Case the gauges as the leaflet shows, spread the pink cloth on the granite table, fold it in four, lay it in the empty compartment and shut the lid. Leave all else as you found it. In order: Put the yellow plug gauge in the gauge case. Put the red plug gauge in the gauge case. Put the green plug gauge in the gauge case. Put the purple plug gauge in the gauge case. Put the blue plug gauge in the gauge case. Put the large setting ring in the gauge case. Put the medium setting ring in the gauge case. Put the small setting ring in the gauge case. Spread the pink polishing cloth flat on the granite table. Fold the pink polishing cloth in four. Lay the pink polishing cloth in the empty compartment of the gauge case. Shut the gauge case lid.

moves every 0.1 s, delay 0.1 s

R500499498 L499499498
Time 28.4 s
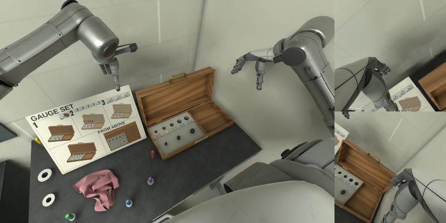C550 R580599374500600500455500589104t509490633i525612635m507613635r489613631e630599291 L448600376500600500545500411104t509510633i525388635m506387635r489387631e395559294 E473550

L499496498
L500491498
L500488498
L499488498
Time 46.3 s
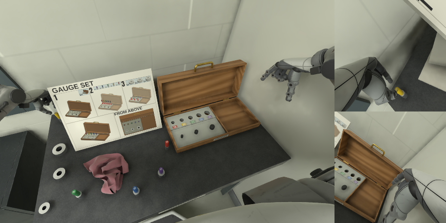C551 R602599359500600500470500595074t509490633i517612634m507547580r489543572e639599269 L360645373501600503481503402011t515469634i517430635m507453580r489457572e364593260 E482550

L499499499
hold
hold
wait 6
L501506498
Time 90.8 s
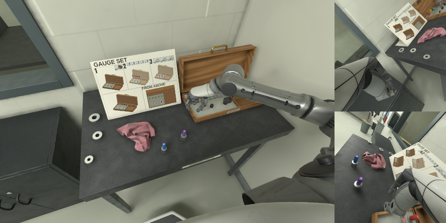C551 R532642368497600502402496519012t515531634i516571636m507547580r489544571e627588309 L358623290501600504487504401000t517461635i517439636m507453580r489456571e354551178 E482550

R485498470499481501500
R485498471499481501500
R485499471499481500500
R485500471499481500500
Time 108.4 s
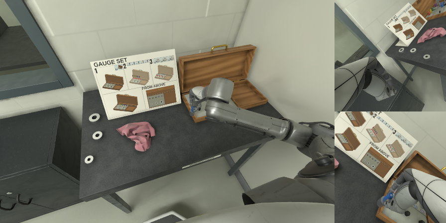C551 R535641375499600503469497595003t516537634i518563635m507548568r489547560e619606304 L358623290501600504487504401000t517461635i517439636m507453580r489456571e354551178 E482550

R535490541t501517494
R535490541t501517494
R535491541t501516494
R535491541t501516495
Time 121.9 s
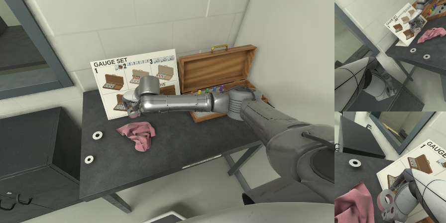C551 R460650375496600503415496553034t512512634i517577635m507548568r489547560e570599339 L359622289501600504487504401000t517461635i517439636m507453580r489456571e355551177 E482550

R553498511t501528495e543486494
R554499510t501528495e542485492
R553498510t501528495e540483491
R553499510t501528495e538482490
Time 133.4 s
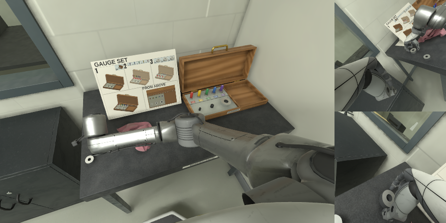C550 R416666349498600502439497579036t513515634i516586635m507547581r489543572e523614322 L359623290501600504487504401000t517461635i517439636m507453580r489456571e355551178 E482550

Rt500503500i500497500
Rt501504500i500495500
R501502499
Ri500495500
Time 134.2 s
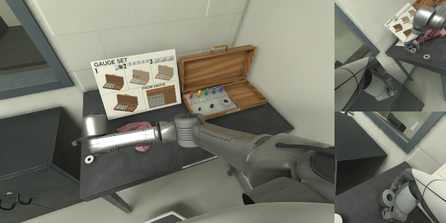C550 R416666349498600502439498579032t513516634i516580635m507547581r489543572e522614322 L359623290501600504487504401000t517461635i517439636m507453580r489456571e355551178 E482550

hold
hold
Rt501506500
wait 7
Rt500502500
Rt501508499i501494499m500500499r500500499
Rt501517497i501485497m500500496r500500497
Rt502526495i502477494
Rt502527494i502478494m500500496r500500497
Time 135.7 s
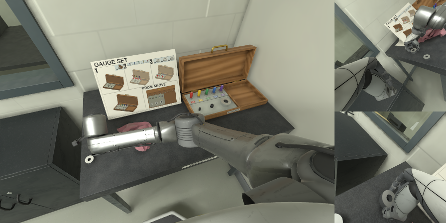C550 R416666349498600502439498579027t513519634i517576635m507547578r489544570e522614322 L359623290501600504487504401000t517461635i517439636m507453580r489456571e355551178 E482550

Rt502528494i503478494m500500497r500500497
Rt502528494m500500497r500500497
Rt502528494i503478494m500500497r500500497
Rt502528494m500500497r500500497
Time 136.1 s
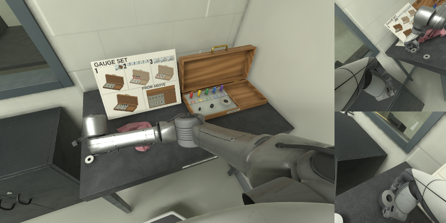C550 R416666349498600502439498579026t513519634i517575635m507547574r489544566e522614322 L359623290501600504487504401000t517461635i517439636m507453580r489456571e355551178 E482550

Rt502528494m500500497r500501497
Rt502528493m500500497r500501497
R502496500t502528493m500500497r500501497e500497503
R503486501t502528493m500501497r500501498e501494507
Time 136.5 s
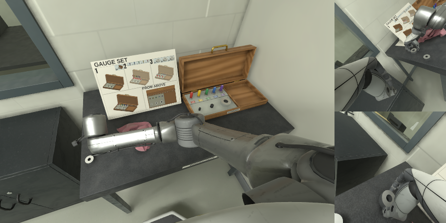C550 R416666348498600502439498579025t514520634i516575635m507547570r489545562e522614322 L359623290501600504487504401000t517461635i517439636m507453580r489456571e355551178 E482550

R513475502t502527494i504477493e510494511
R529469503t501527494m500501499r500502499e525495515
R542470505t501524495i503479494e536496516
R549476508t501526494i503476493e542497515
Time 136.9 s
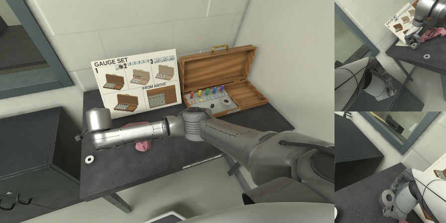C551 R425656350498600503439496579025t514521634i517576635m507548568r489546560e529612327 L359623290501600504487504401000t517461635i517439636m507453580r489456571e356551178 E482550

R552485511t501526494e545498512
R552492514500500499500t501527494e547498509
R552495516t501527494e548496506
R553498516t501526493e549495504
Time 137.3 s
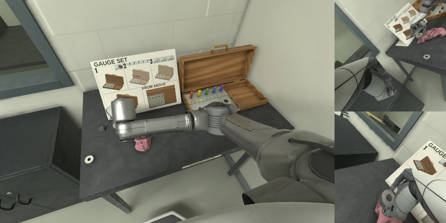C551 R446650355497600503439496579025t514521634i517576635m507548568r489547560e549611332 L359622290501600504487504401000t517461635i517439636m507453580r489456571e355551178 E482550

R553499516t501526493i503476492e549493502
R553499516t501526493e549491499
R553498517t501526493e548489497
R552499517t501526494e547487495
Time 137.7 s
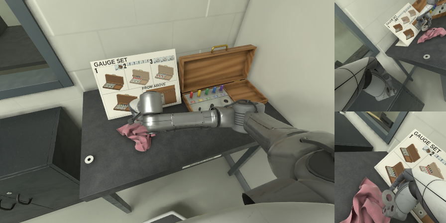C551 R469650362498600503439496579025t514521634i517576635m507548568r489547560e572609332 L359623290501600504487504401000t517461635i517439636m507453580r489456571e355551177 E482550

R552500516t501526494e546485494
R552499516t501526494e545483492
R552499516t501526494e543482490
R552498517t501526494e542480489
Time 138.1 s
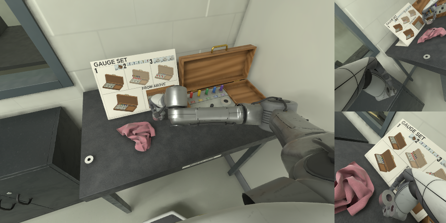C551 R491650369498600503439496579025t514520634i517575635m507548568r489547560e593603328 L359623290501600504487504401000t517461635i517439636m507453580r489456571e355551178 E482550

R552499517t501527494e539478488
R552499516t501527494e537476487
R552499516t501527494e535475486
R552499516t501527494e531475486
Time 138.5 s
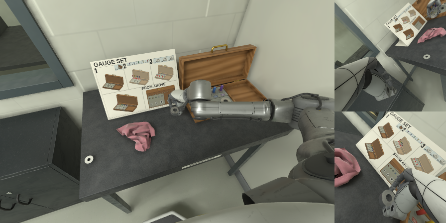C551 R514650377498600503439496579025t514520634i517575635m507548568r489547560e611593323 L358623290501600504487504401000t517461635i517439636m507453580r489456571e354550178 E482550

R552499516t501527493e528474486
R552499516t501527493e525473487
R552499516t501527493
R552499517t501527493
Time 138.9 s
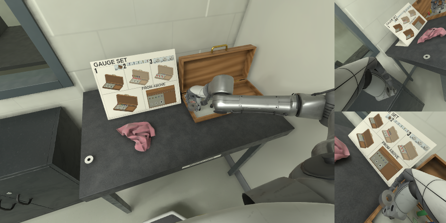C551 R536651384498600503439496579025t514520634i517575635m507548568r489547560e624582316 L358622290501600504487504401000t517461635i517439636m507453580r489456571e354550178 E482550

R551499516t501526494
R551499515t501526494
R542502513t501526494
R527508508t501526493
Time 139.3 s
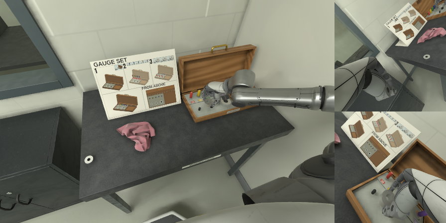C551 R558651391498600503439496579025t514521634i517575635m507548568r489547560e631570311 L358622290501600504487504401000t517461635i517439636m507453580r489456571e354551178 E482550

R513510503t501526493
Rt501526494
R501500499t501526494
Rt501526494
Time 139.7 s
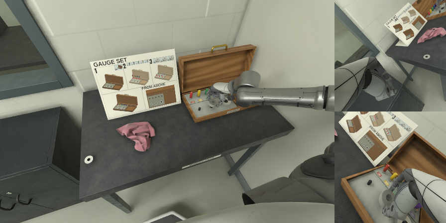C551 R563654393498600503439496579025t514520634i517575635m507548568r489547560e632569310 L358622290501600504487504401000t517461635i517439636m507453580r489456571e354550178 E482550

Rt501526494
Rt501526494
Rt501526494
R499499498t501526494
Rt501526494
R499498499t501526494
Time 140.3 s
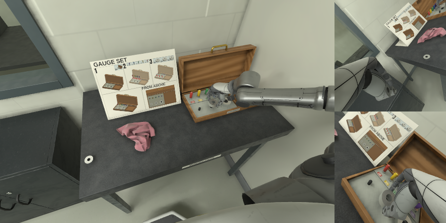C551 R563654393498600503439497579025t514520634i517575635m507548568r489547560e632569310 L358622290501600504487504401000t517461635i517439636m507453580r489456571e354550178 E482550

Rt501526494
Rt501526494
Rt501526494
R500501501t501526494
R500503502t501526494
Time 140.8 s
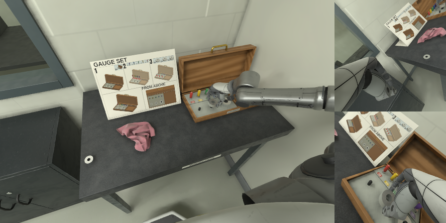C551 R563654393498600503439497579025t514520634i517575635m507548568r489547560e632569310 L358622290501600504487504401000t517461635i517439636m507453580r489456571e354550178 E482550

R500504502t501526494
R500505500t501526494
R501507499t501527493
R501510499t501527493
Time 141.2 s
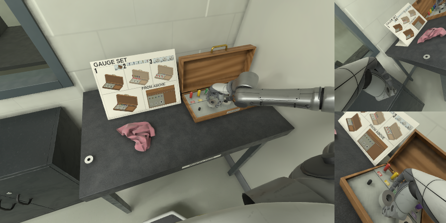C550 R563656394498600503439497579026t513520634i517575635m507548568r489547560e631571311 L358622290501600504487504401000t517461635i517439636m507453580r489456571e354551178 E482550

R500510500t501527493
R500508500t501527493
R500504500t501528493i502478493
Rt501528493
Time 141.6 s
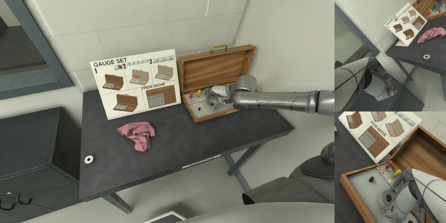C550 R563660394498600503439497579026t513520634i517574635m507548568r489547560e630574311 L358622290501600504487504401000t517461635i517439636m507453580r489456571e354551178 E482550

Rt501527493
Rt501527493
Rt500521496i502483496
R501503499t500507499i501494499
Rt500500501i500501500
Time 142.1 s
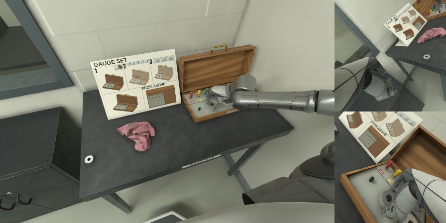C550 R563660394499600502439497579026t513519634i517574635m507548568r489547560e630574312 L358623290501600504487504401000t517461635i517439636m507453580r489456571e354550178 E482550

Rt500499500
Ri500501500
Rt500499500i500501500
R501503499t500498500i500503500
Rt499495500i500507500m500499504r500499503
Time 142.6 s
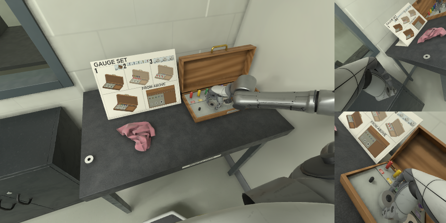C550 R563660394498600503439497579029t513517634i517576635m507548568r489547560e630574312 L358623290501600504487504401000t517461635i517439636m507453580r489456571e354550178 E482550

Rt499496500i500507500m500499506r500497506
Ri500506501m500500506r500497507
R502501498m500500507r500498507
R502492498m500500506
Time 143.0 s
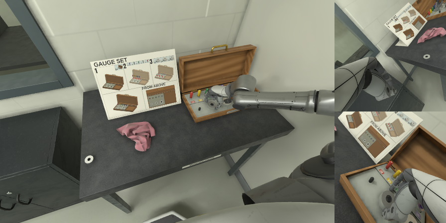C550 R563660394498600503439497579035t513515633i516584635m507548574r489544567e630574311 L358623290501600504487504401000t517461635i517439636m507453580r489456571e354550178 E482550

R501480498t500500501i500498500m500499505r500500504
R498465498t500504500i500496499r500500502
R491458494t501513499i501488498m500500499r500500499e505473500
R476469486t500502500i499499500m500500501r500500501e501486502
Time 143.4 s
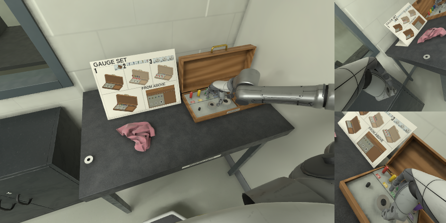C551 R562650394498600503439496579032t513516634i517582635m507547580r489543571e632568310 L358622290500600504487504401000t517461635i517439636m507453580r489456571e354550178 E482550

R461488479t500502500r500500501
R455499476i499505501r500500501
R453502475
R453502475
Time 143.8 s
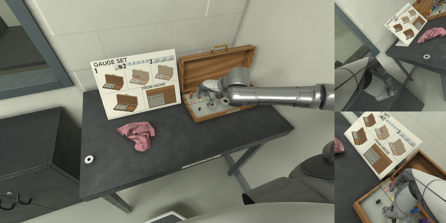C551 R545644385498600503439497579028t514520634i516582636m507547580r489543572e631569312 L358623290501600504487504401000t517461635i517439636m507453580r489456571e354550178 E482550

R454503474
R454503474
R454502475
R454502475e471527515
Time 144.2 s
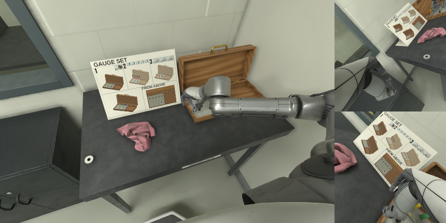C550 R524646374498600503439496579028t514520634i516582636m507547580r489543571e623583316 L358623290501600504487504401000t517461635i517439636m507453580r489456571e354551178 E482550

R454503475e468527515
R454503475e465528514
R454502475e462528513
R454502474e459527512
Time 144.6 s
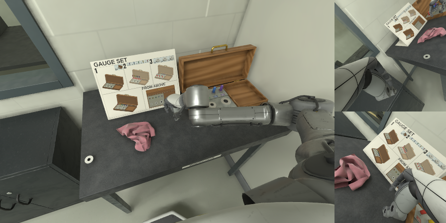C551 R504647364498600503439497579028t514520634i516582636m507547580r489543571e610595322 L358623290501600504487504401000t517461635i517439636m507453580r489456571e354550178 E482550

R454502475e457525510
R455502475e455523508
R455502475e453521507
R455503475e452520505
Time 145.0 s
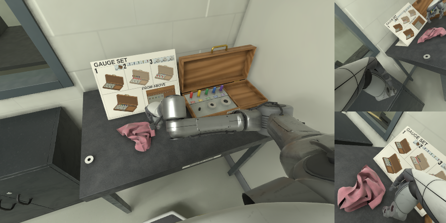C551 R483648353498600503439497579028t514520634i516582636m507547580r489543571e591606327 L358623290501600504487504401000t517461635i517439636m507453580r489456571e354551178 E482550

R455503475e451518503
R455502475e450515501
R454501475e449513499
R454502475e449510497
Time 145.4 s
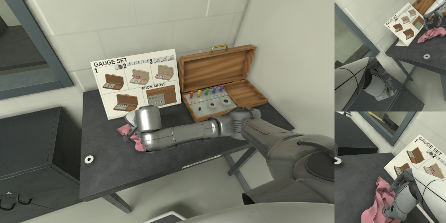C551 R463650343498600503439497579028t514520634i516582636m507547580r489543571e570614328 L359623290501600504487504401000t517461635i517439636m507453580r489456571e355550178 E482550

R455502475e450508494
R455502475e450506492
R455502475e451505490
R455502475e452502488
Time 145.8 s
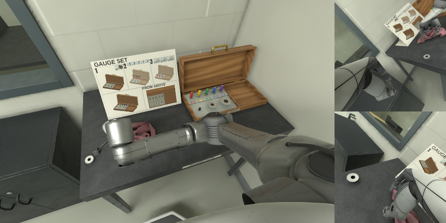C550 R442651332499600503439497579028t514520634i516582636m507547580r489543571e548618326 L359623290501600504487504401000t517461635i517439636m507453580r489456571e355550178 E482550

R455501475e452500486
R456501476500500501500e453498485
R459503477e458498484
R471508483e471499486
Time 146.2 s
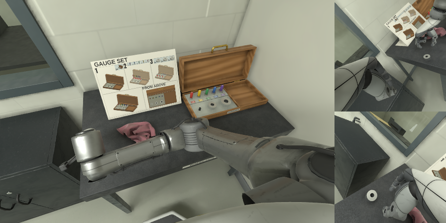C550 R422652322499600503439497579028t514520634i516582636m507547580r489543571e527618320 L359623290501600504487504401000t517461635i517439636m507453580r489456571e355550178 E482550

R485511491
R496508497
hold
hold
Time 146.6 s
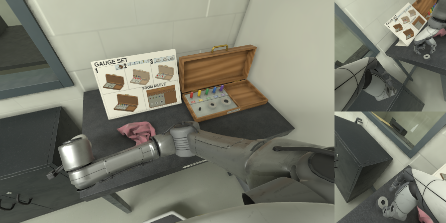C550 R416656318498600503439497579028t514520634i516582636m507547580r489543571e519618316 L359623290501600504487504401000t517461635i517439636m507453580r489456571e355550178 E482550

R501499499
R501500499
R501506499
R502512500
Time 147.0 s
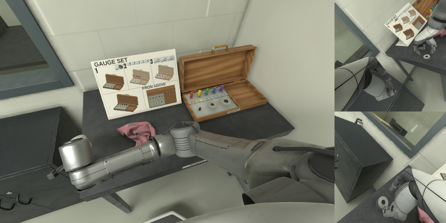C550 R415657318498600503439497579028t514520634i516582636m507547580r489543571e519618316 L359623290501600504487504401000t517461635i517439636m507453580r489456571e355550178 E482550

R502515500
R502517499
R502515499500500501500
R502512499
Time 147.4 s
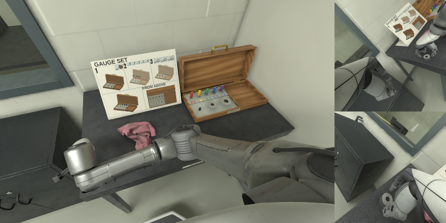C550 R416664318498600503439497579028t514520634i516582636m507547580r489543571e520620314 L359623290501600504487504401000t517461635i517439636m507453580r489456571e355550178 E482550

R501506499
R501502499
Rt500503501i500496500
Rt501504501i500494500
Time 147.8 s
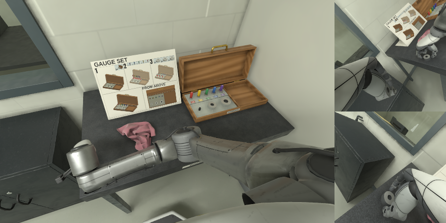C550 R415666318497600502439496579028t514520634i516582636m507547580r489543571e520622313 L359623290501600504487504401000t517461635i517439636m507453580r489456571e355550178 E482550

Ri500494500
Rt501505500i500494500
Rt501506500i500494500
Ri500494500
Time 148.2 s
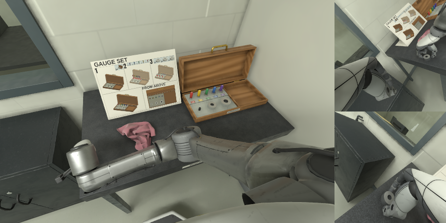C550 R415666318498600502439497579023t514521635i516575636m507547580r489543571e520622313 L359623290501600504487504401000t517461635i517439636m507453580r489456571e355550178 E482550

Rt501507500i500499500
Rt501508499
Rt501509499
hold
Ri501494499
Rt502518496i502484496m500500497r500500497
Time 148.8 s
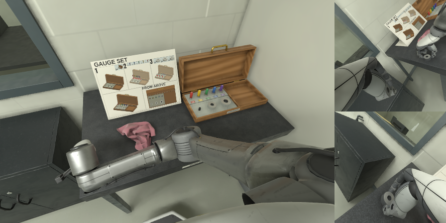C550 R415666318498600502439497579021t514523635i516573636m507547581r489543571e520621314 L359623290501600504487504401000t517461635i517439636m507453580r489456571e355550179 E482550

Rt503527493i504476492
Rt503531491i503476491m500500496r500500497
Rt503530491m500500497r500500497
Rt503530491m500500497r500500497
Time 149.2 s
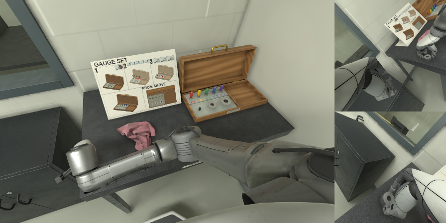C550 R415666318498600502439497579018t514524635i516569635m507547577r489543568e520622314 L359623290501600504487504401000t517461635i517439636m507453580r489456571e355550179 E482550

Rt503530491m500500497r500500497
Rt503530491m500500497r500500497
Rt503530491m500500497r500501497
R502496501t503530491m500500497r500501497e499497503
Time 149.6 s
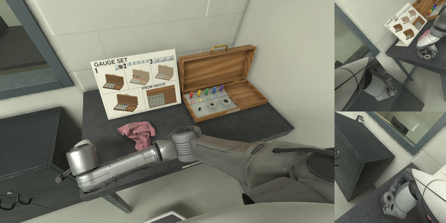C550 R415666318498600502439497579018t514524634i516569635m507547573r489544564e520622313 L359622290501600504487504401000t517461635i517439636m507453580r489456571e355550179 E482550

R503485502t503530491m500500497e499494506
R512474506t503529491i504476491m500500497r500501498e507494511
R528469513t503529491m500501497e521494518
R540471519501501500500t503529492r500501499e532495521
